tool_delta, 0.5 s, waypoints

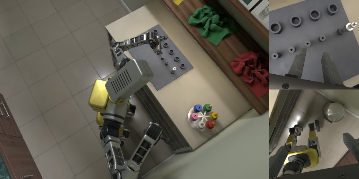R 98 1193 137, 0 100 0, -23 0 -97, 110. L 219 1476 828, 44 90 0, 0 0 -100, 31. Base. Camera 1666, 1 95 32, 100 -1 0

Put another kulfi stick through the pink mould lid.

R500500500 L372344490513537483500
